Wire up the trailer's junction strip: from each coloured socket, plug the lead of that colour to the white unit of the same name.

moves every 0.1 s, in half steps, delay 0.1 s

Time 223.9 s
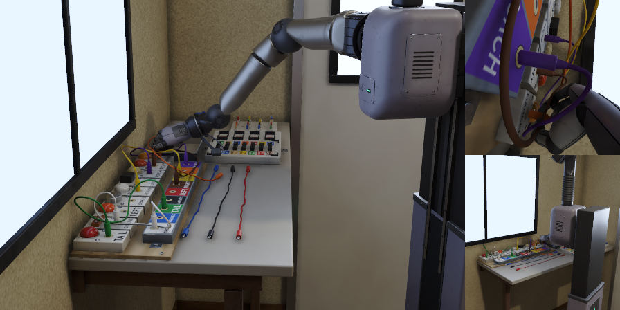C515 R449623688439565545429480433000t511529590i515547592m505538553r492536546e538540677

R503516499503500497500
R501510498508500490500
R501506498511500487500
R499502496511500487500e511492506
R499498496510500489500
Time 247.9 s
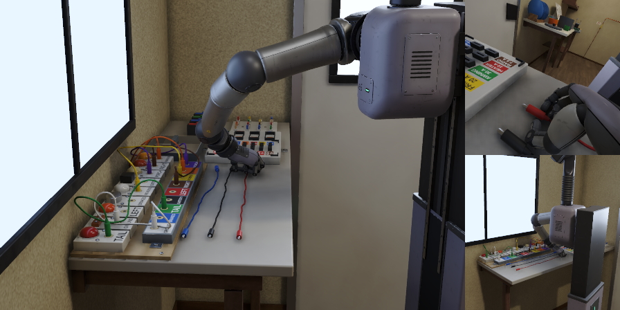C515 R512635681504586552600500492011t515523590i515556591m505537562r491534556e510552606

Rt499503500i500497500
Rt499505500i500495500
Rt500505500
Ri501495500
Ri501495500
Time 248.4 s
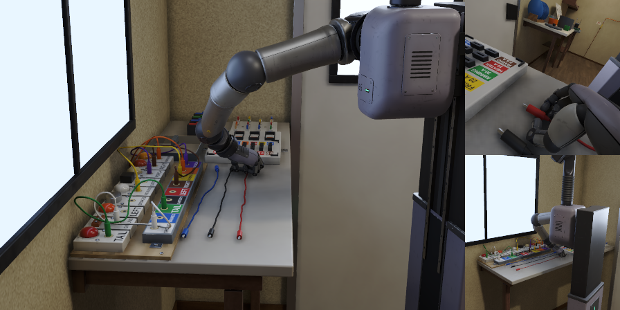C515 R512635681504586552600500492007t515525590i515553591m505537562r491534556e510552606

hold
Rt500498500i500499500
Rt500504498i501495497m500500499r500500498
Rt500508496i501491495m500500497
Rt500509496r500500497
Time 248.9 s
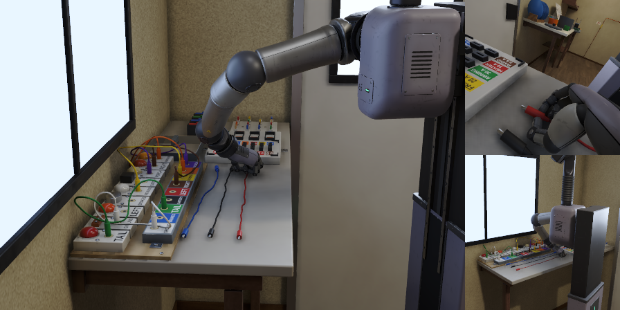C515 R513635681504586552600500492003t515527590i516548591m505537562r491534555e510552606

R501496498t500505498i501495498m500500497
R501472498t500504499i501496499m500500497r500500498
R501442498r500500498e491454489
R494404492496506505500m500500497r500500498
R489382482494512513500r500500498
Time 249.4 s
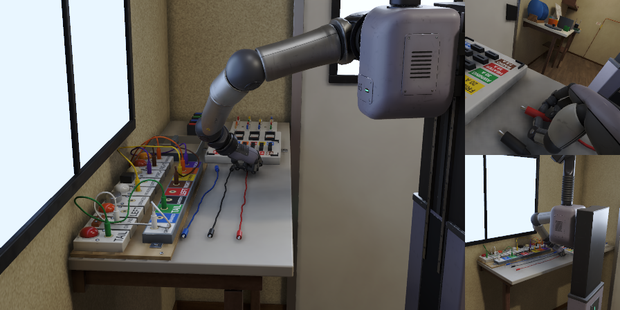C515 R512632681504586551600500492002t515528590i516547592m505537557r491534552e510550605

R479378463487524525500
R467390447480538540500m500500498r500501498
R457414433475548549500
R453438427473552556500
R450460424473554556500m500501499r500501498
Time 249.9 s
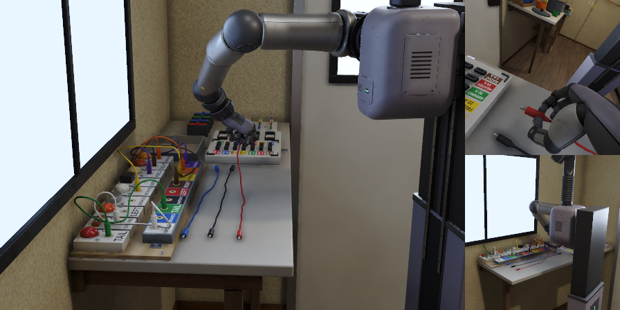C515 R507611674496590543595516474002t515528590i516547592m505537554r491534549e509528602

R450472422472554558500
R448478421472554558500
R450480422472554558500r500501499
R450480422472554558500
R450480422472554558500
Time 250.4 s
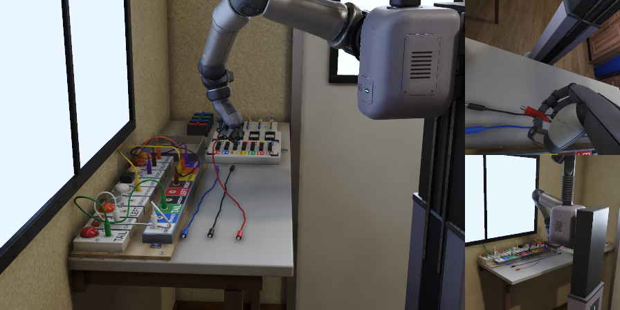C515 R498606660477592532572539442002t515528590i516547592m505538553r491535547e512510604

R450480422472554558500
R452480423472554558500
R452480423472554558500
R452480423472554558500
R450480422472554558500
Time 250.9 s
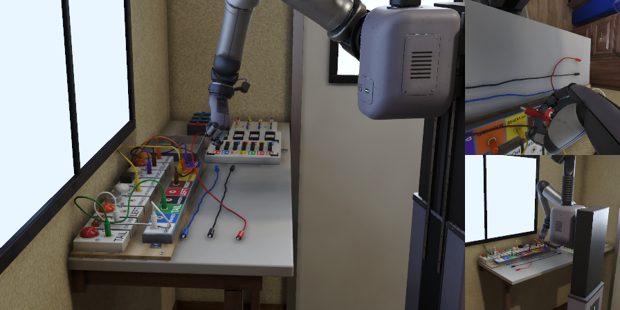C515 R486602644451582528523544413002t515528590i516547592m505538553r491536547e518497609

R450480422472556558500
R450480424472556558500t501505498i501495497
R452482425472556558500
R451486426473554561500i501494497
R450494428474554559500t501507497m500500499
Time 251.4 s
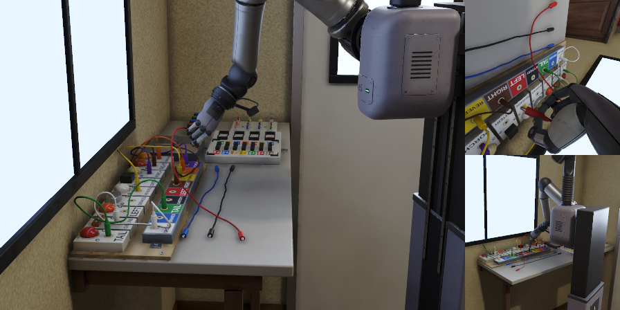C515 R476598628433566535476525406002t515528590i516547591m505538553r491536547e521493609

R453520440478548552500t501508496i501493496
R458552454482540542500t501509495i501492495
R468578475489526528500t501510495i500491494
R477588492493516515500
R486586504t501507497i500494497
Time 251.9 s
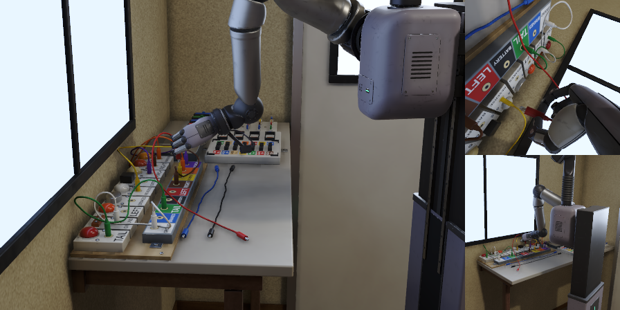C515 R467601618427550547446500416002t515528590i518547591m505538552r491536547e514507603

R492576506t501504498i501497498
R496554505499500502500
hold
Ri500496498
hold
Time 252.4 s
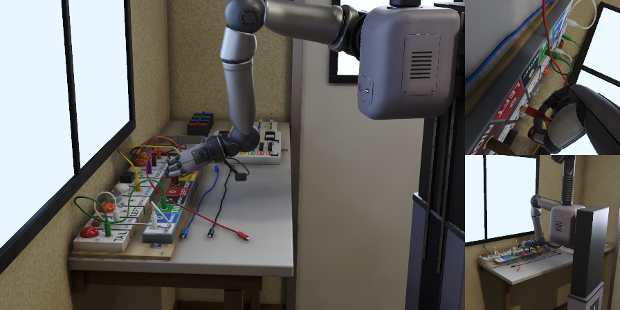C515 R464616618427548549442496419002t515528590i516547591m505538552r491536547e509521604

hold
hold
hold
hold
R499504497499500497500
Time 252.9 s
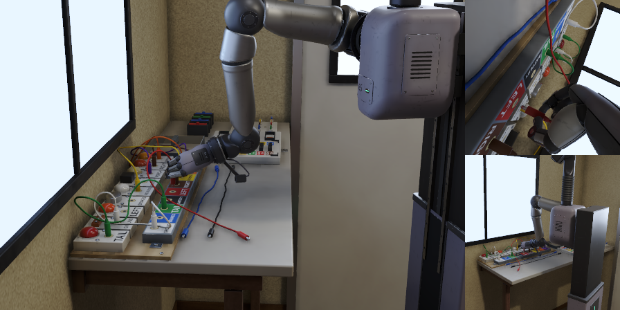C515 R464617618427548549442496418002t515528590i515547591m505538552r491536547e509522604

R498510499495500496500
R498514499
R500514500
R501512498497500497500
R501510498494500494500
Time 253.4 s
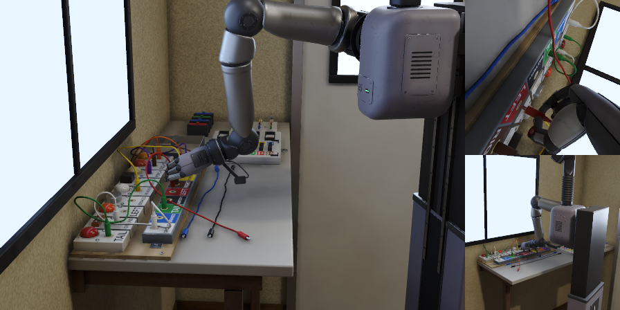C515 R464619619428550548442495419002t515528590i515547591m505538552r491536547e509523605

R501508498489498488500
R502506501484498484500
R502506501483498482500i501495498
R502506501482498479500t501505498i501494497
Rt501507498i501493497
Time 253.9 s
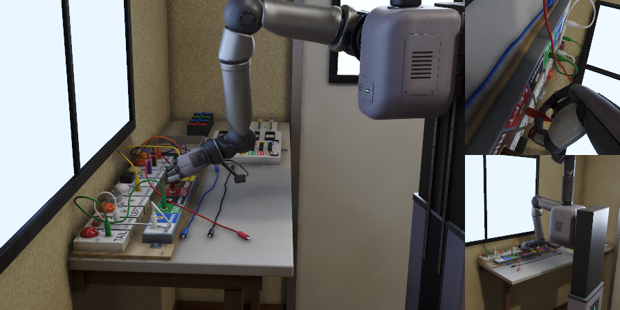C515 R464620618431558544442493419002t514528590i515547591m505538552r491536547e509521607

Rt502508497i502492496
R503504499497500495500t502509496i502491495
Rt502510496i502490495
hold
R502502501
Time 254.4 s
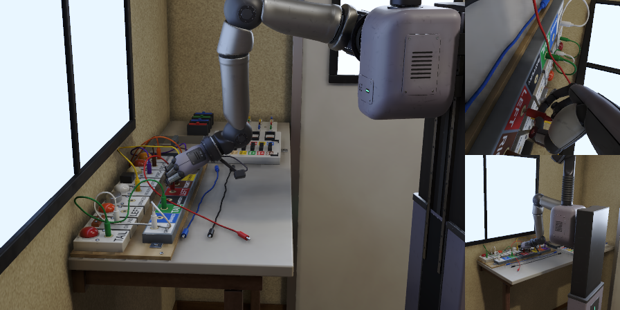C515 R464621618435565540442493419001t513529590i517547591m505538552r491536547e509519610

R502502501i500489494
hold
Rt503512494i500488493
R503504499497500501500t504519489i504482487m500500501r500500501
R504508501492500504500t506524484i506477482
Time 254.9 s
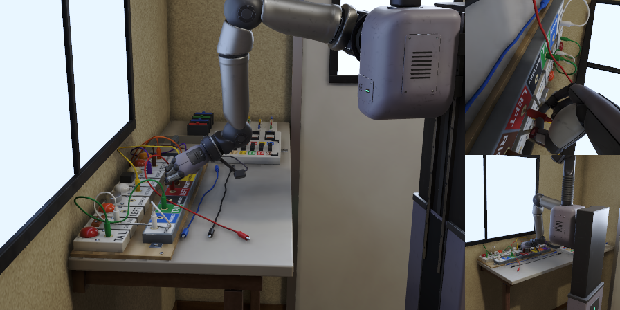C515 R464621618436565540442493419001t513529590i515547592m505538552r491536547e509519610

R504510501492500504500i504477481
R503512503492500504500t506524483i505477480
R504514501492500504500
R504516501492500504500t506524483i506476480r500500499
R504518501492500504500
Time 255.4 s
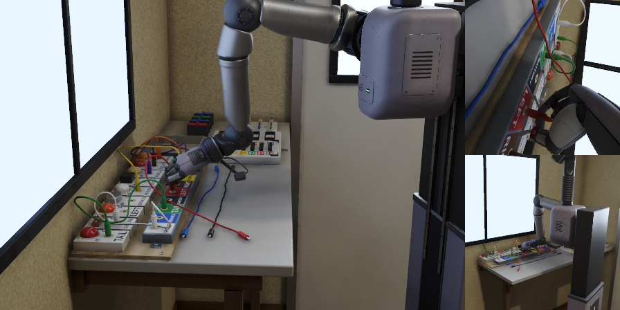C515 R464621619434565537443488419000t512530590i515547592m505538553r491536547e508521612

R504520501494500504500
R504522501495500503500
R504522501495500503500
R502518501
R502516501501500498500
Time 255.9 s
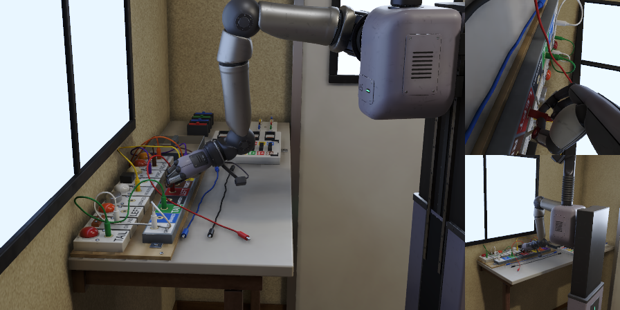C515 R464623619432565534443482420000t510530589i515548593m505538553r491536547e507524614

R500512500506500494500
R501508498510500491500
R499502497512500489500
R499498497512500489500
hold
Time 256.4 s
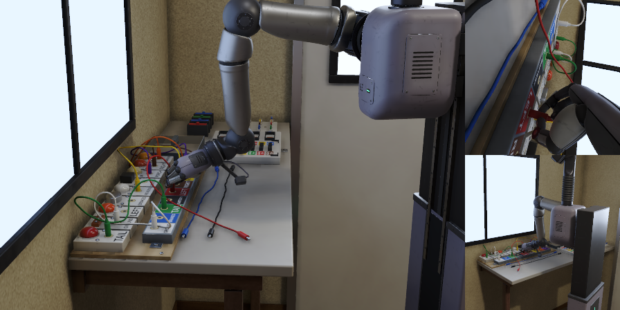C515 R464623619433565536443486419000t510530590i515548593m505538553r491536547e508523612

R501498498506500496500
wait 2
Rt507522485i506477482m500500499
Rt506518489i505481486m500501498r500501499
Rt505515492i504483489m500500498
Rt505512494i503487492m500500501r500500501
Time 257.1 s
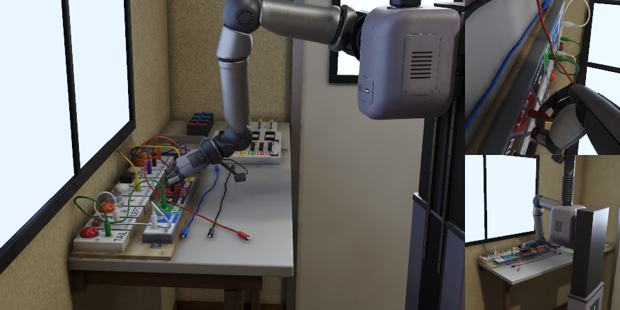C515 R464623618435566538442491419000t511530590i515547593m505538553r491536546e508521611

Rt504503497i501497496m500499505r500499504
Rt503496500i499507499m500499509r500497508
Rt502494501i499509499m500499506r500498505
Rt502493502i499509500m500500503r500499506
R501498498t500496500i499505500m500500502r500499505
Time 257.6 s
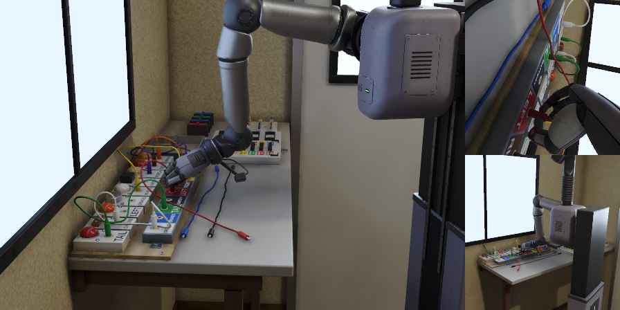C515 R464623619435566538442491419005t514527590i515552591m505537559r491534552e508521611

Ri500501500m500500503r500499506
Ri500499500m500500503
hold
R501498498m500500502
R510482491r501501500
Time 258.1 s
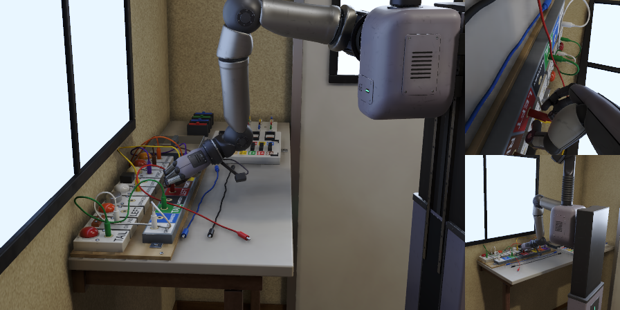C515 R465623618435566538442491419011t514523590i514556591m505536562r491533558e508521611

R523460482
R534428474r500501499
R543400466r500500498
R554396453491502490500m500500499e546382490
R561410438477506475500
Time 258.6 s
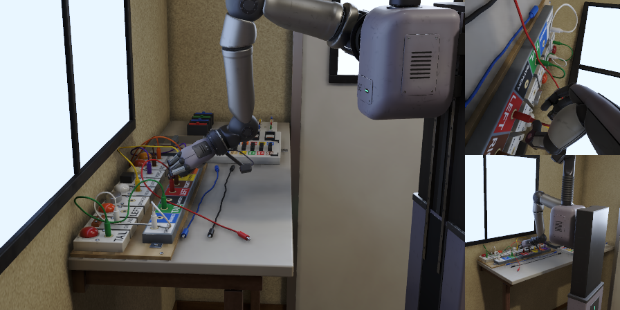C515 R468614615435566538442491419011t514523590i514556591m505536563r492534557e511513608

R565446425463510460500
R565482419453512451500
R564508416449512445500
R560522415447512444500
R560526415446512442500
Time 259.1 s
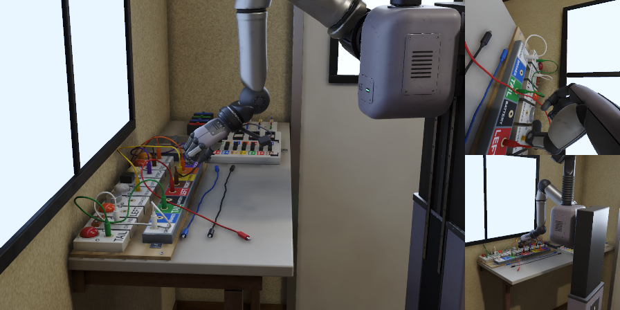C515 R481605602456586525435488425011t514523590i514556591m505536562r492534556e519495612

R560528415446514442500
R560528415446514442500
R560528417445514444500
R558530416445514444500
R560532417445514444500
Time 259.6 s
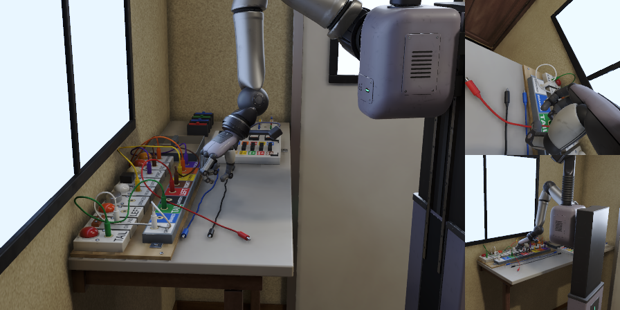C515 R493611586490599496425490434011t514523590i514556591m505536562r492534556e516500627

R554544421448512447500
R551562431455510451500
R536574451467508466500
R522578472480506478500
R511560487
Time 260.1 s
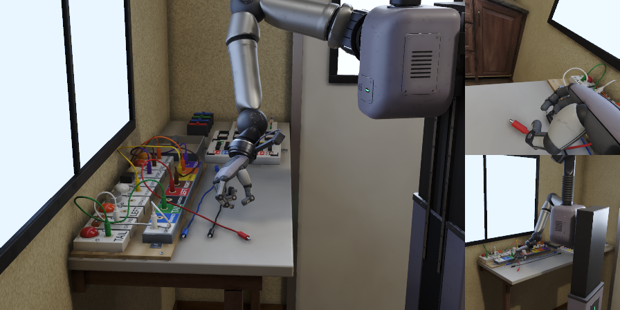C515 R505619570524590463418498443011t514523590i514556591m505536562r492534556e512522642

hold
hold
hold
hold
R501516498
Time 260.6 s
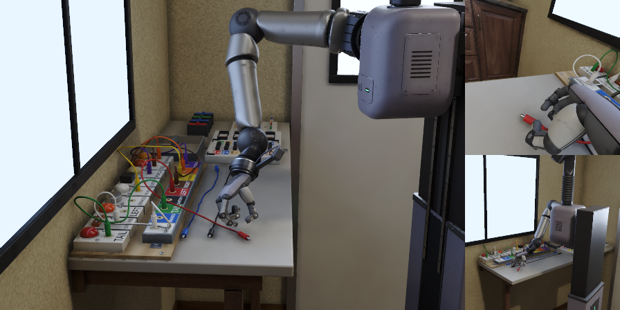C515 R507628567529586457417500445011t514523590i514556591m505536562r492534556e511532644

R503532497499498502500
R503538497
R503536497
R501526498
R503518499
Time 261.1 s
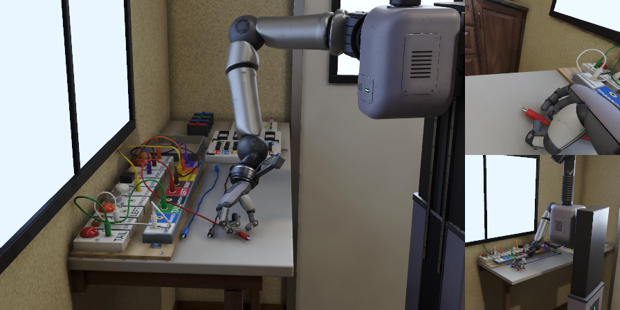C515 R507633567529586457417500444011t514523590i514556591m505536562r492534556e511536643

hold
hold
hold
Rt500504501i500496501
hold
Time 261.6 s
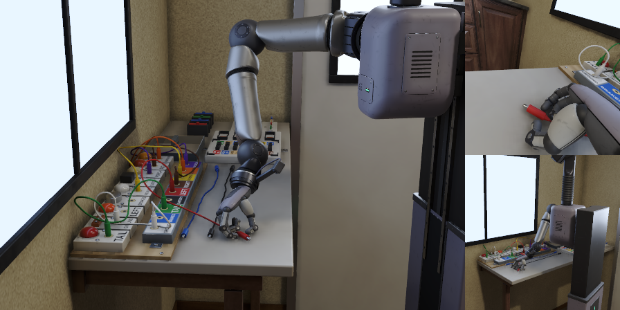C515 R507635567528586457417499444010t514523590i514556591m505536562r492534556e511538643

Ri500495500
Rt500503500i501495500
Ri501495500
Ri501495500
Rt500498500i500499500
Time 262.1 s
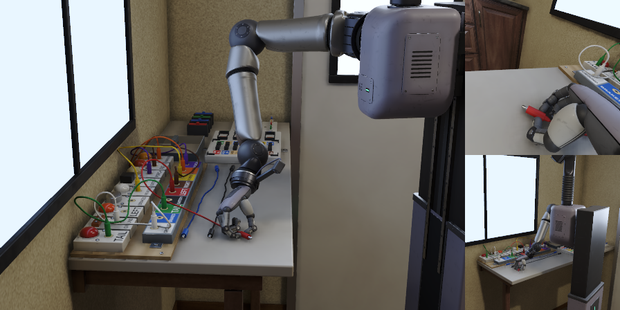C515 R507635567528586457417499444003t515527590i515550592m505536562r492534556e511538643

Rt500503499i501496498r500500499
Rt500507497i501492496m500500498r500500497
Rt501511495i502489494m500500497
R501496498
R501474498m500500497r500500498
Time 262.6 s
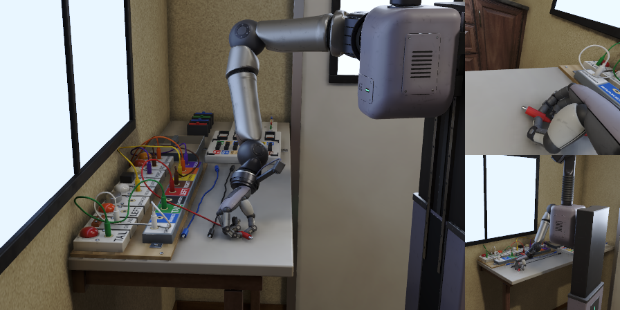C515 R507635567529586457417499444001t515528590i516546591m505536560r492534553e511539643

R499442497502500501500t500509496i501492496m500500497r500500498
R494406500502502507500t500505498i501495498r500500498
R484384503505502516500i501496498m500500497r500500498
R468380508507506534500t500504498r500500498
R449390512510508552500m500500498r500500498e516392478
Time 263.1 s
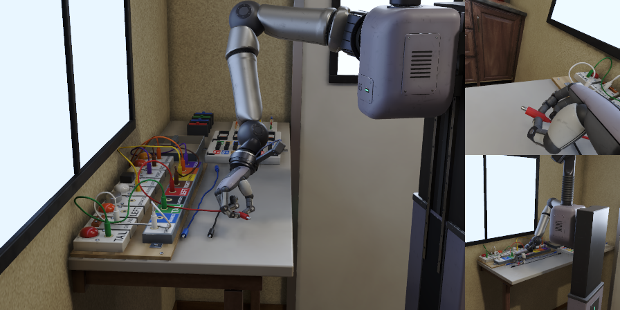C515 R505621567524587458417496445001t515527590i516547592m505536556r492534551e511527643

R434414516513512568500t501505498i501495497m500501498r500500498e510422470
R427438517515514575500t501507498i501494497r500501498
R422458520518514578500t501508497i501493496
R417468521520514578500t501509496i501492496m500501499
R413474521528512575500t501509495i502491495r499501499
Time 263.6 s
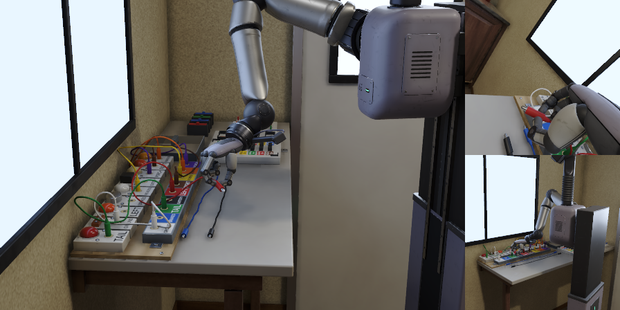C515 R491607571480592465422464449002t515528590i516547591m505537553r492535548e513512638

R408474522535510571500t501510495i502490495
R404476521548510563500i501490494
R401474519558510553500i497492495r500501500
R401474519569510540500t501508496i499493496
R405474519575510529500t502509495i501492495e512462415
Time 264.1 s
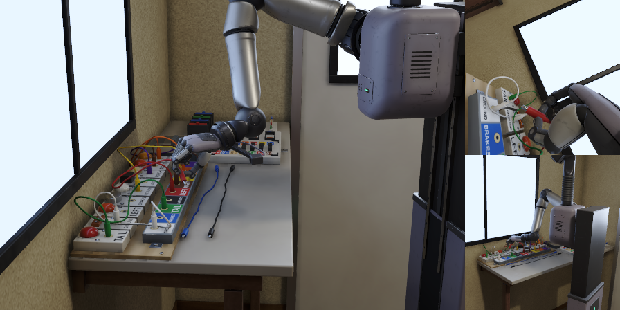C515 R473603576443581488437447443002t514528590i516546591m505538553r491536547e511511626

R410474518578512520500t502511495i502491495
R414478517578512514500
R414486517579514510500
R418500519577514509500
R425526517567512508500
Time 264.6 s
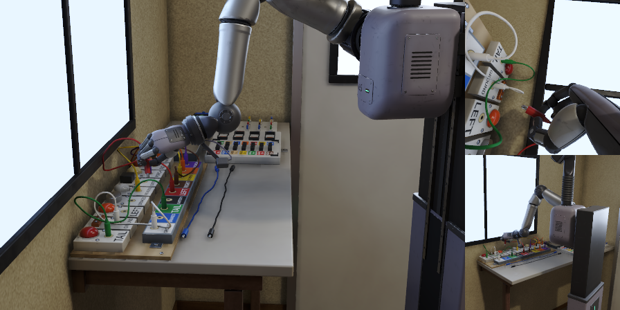C515 R452598581432564535439476425002t515528590i516546591m505538553r491536547e514505608

R438552515554508508500
R458574513535506503500
R473584512
R486580510
R490572509502500501500t501507497i501494497
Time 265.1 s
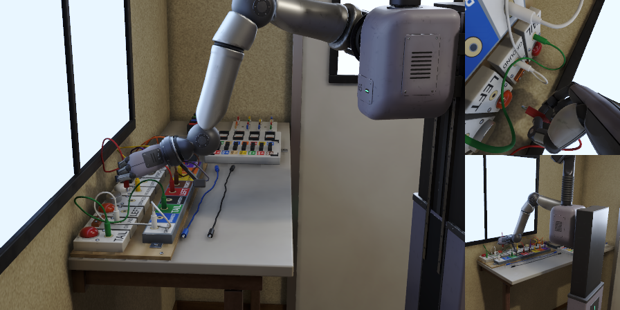C515 R442609585432548555435496424002t515528590i516546591m505538553r491536547e513517594

R496548505t501504498i501496498
R499528504t500505498i501495498
hold
Rt500506498
hold
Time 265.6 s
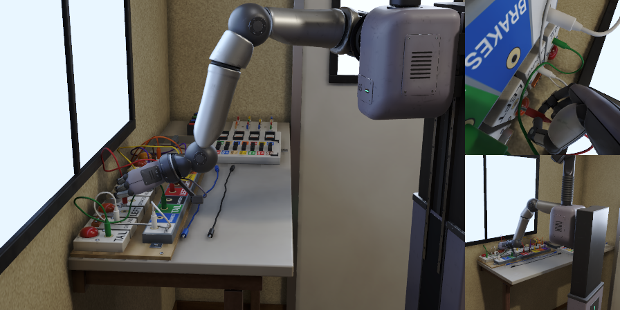C515 R441617586432548556435496424002t514527590i516547592m505538553r491536547e511526594

hold
R503498499
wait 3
R502502501494500504500
R502504501489500509500
R502508501487500508500
R502508501
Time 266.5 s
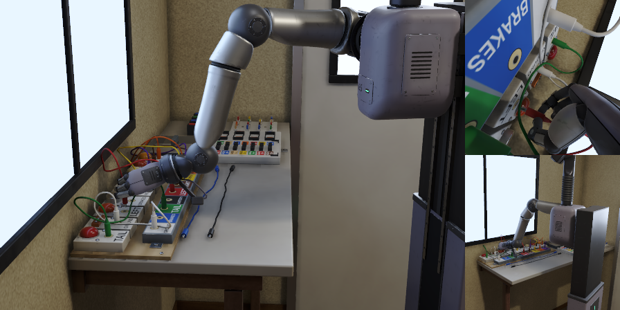C515 R441617586431548554435493424002t514528591i516547592m505538553r491536547e511527594

R500510500
R502510501
R500510500498500499500
R502508501496498494500
R503508499489498490500e494492523
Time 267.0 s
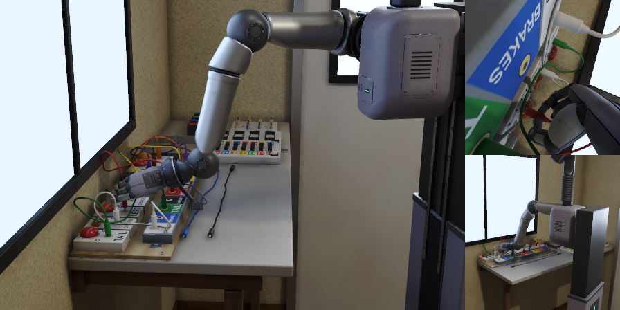C515 R441619586430549552436489424002t514528591i516547592m505538553r491536547e511530595

R503506499482498483500
R502506501479498480500
R502504501478496478500t501507497i501493496
Rt501508497i501492496
Rt502509496i502491495
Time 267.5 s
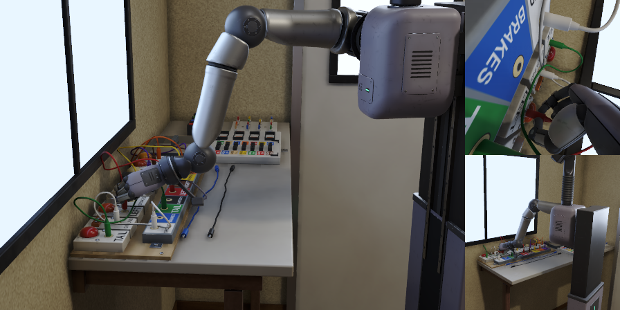C515 R441621586434558547436488425002t514528591i516547592m505538553r491536547e509527600

Rt502510495i502490494
Rt502511495i502489494
Ri500489493
hold
R503502499498500499500t504514493i502486491
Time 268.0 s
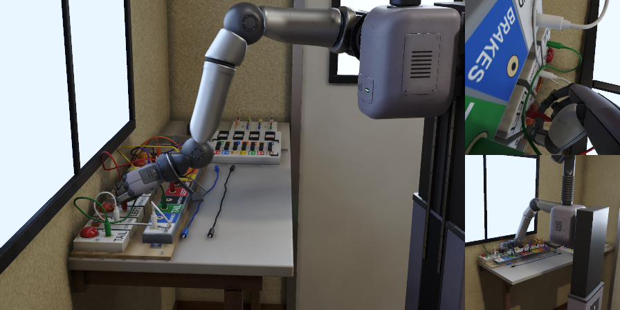C515 R441621586437564543436487424002t513528591i517547592m505538553r491536547e509526602

R502504501t504521486i503480484m500500501
R502508501496500499500t505525482i504477480
R502510501494500500500
R504512499493500502500i506477480m500500499
R504514499494500504500t506525482
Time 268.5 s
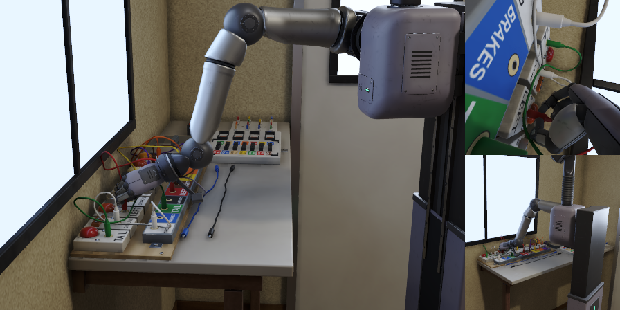C515 R441621586437565542436486425001t512529590i516547592m505538554r491536547e509527603

R504516501494500504500i506476479
R504518501494500504500
R504516501
hold
R503512499501500496500
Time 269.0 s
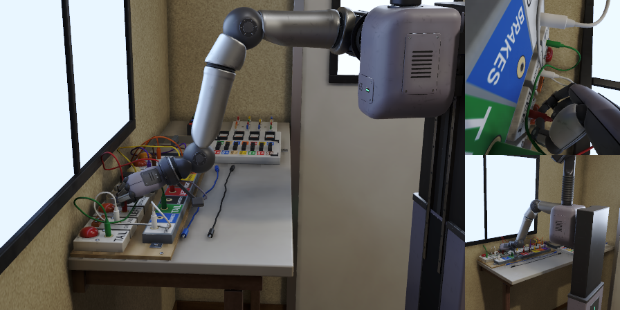C515 R441623586434565539436480425000t511529590i515547593m505538552r491536547e508529604

R503508497506500494500
R501504496510500489500
R501500496510500489500
R501498496510500491500
hold
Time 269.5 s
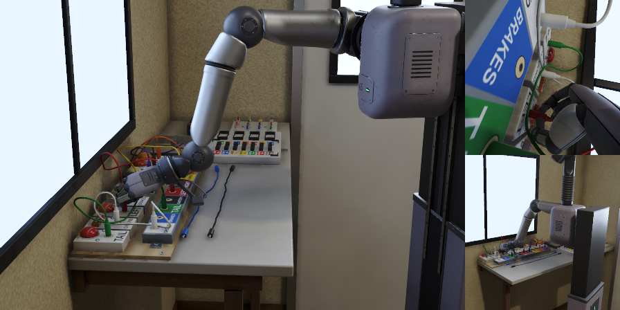C515 R441623586437566541436485425000t511529590i515547593m505538552r491536547e508528603

hold
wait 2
Rt507525482
Rt505519488i504482486m500499502r500499502
Rt504506497i501496495m500498506r500499504
Rt503495500i499507499m500499506r500497506
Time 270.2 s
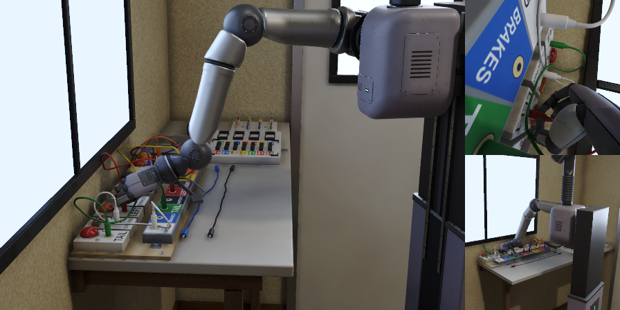C515 R441623586438566543435489425000t512529591i515547593m505537553r491536548e509527602

Rt503493500i499509499m500499507r500498506
Rt502493501i499509500m500500502r500499506
Rt501496500m500500502r500500506
Rt500499500i500501500m500501502
hold
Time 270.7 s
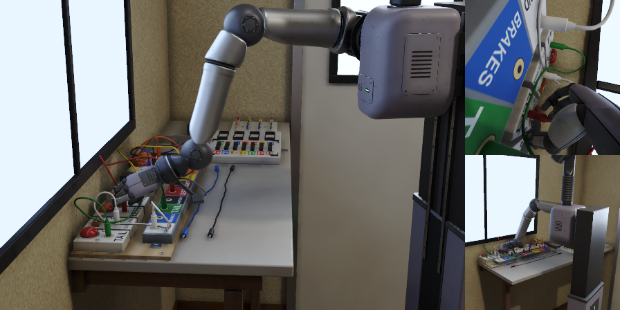C515 R441623586438566543435489425011t515523591i514557591m505536560r491533557e509527602

Rm500500502r500501501
R503494497
R513474487r500501500
R527448475r500500499
R539412467498500499500
R551390462494502498500r500500498
